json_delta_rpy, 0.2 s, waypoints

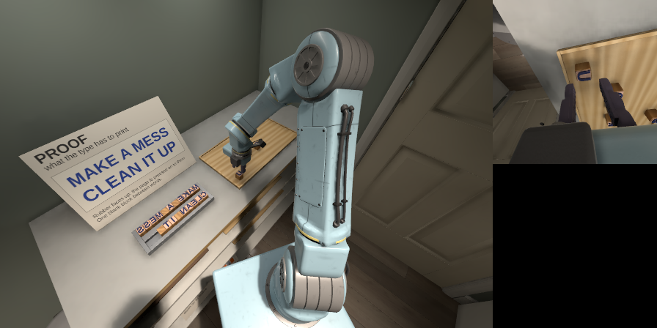R 470 26 71, -1 0 -100, 86 52 0, 34. Head -18 49. Camera 14 160 645, 63 -21 -75, -31 -95 0

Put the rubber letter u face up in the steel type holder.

{"arm": {"position": {"x": -0.2, "y": 1.1, "z": -10.0}, "rotation": {"roll": 0.0, "pitch": 0.0, "yaw": -0.5}}}
